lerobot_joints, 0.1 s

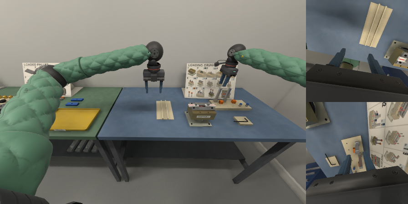R joints 97 42 -89 78 -86 97 114, 927 -319 184, 0 0 -100, 98 21 0, 36. L joints 95 44 -79 117 99 -101 87, 665 136 212, 0 0 -100, 23 -97 0, 68. Torso joints 585. Base. Camera 150 19 510, 79 19 -58, 23 -97 0
{"right_j1.pos": 97.5, "right_j2.pos": 42.2, "right_j3.pos": -89.2, "right_j4.pos": 77.9, "right_j5.pos": -86.2, "right_j6.pos": 96.5, "right_j7.pos": 113.6, "right_grip.pos": 33, "left_j1.pos": 94.8, "left_j2.pos": 44.4, "left_j3.pos": -79.1, "left_j4.pos": 116.9, "left_j5.pos": 99.2, "left_j6.pos": -101.1, "left_j7.pos": 87.0, "left_grip.pos": 62, "t1.pos": 584.5, "forward.pos": 0.0, "left.pos": 0.0, "turn_left.pos": 0.0}

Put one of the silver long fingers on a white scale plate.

{"right_j1.pos": 97.3, "right_j2.pos": 42.3, "right_j3.pos": -89.3, "right_j4.pos": 78.0, "right_j5.pos": -86.3, "right_j6.pos": 96.3, "right_j7.pos": 113.6, "right_grip.pos": 33, "left_j1.pos": 94.8, "left_j2.pos": 44.4, "left_j3.pos": -79.1, "left_j4.pos": 116.9, "left_j5.pos": 99.2, "left_j6.pos": -101.1, "left_j7.pos": 87.0, "left_grip.pos": 62, "t1.pos": 584.4, "forward.pos": 0.0, "left.pos": 0.0, "turn_left.pos": 0.0}
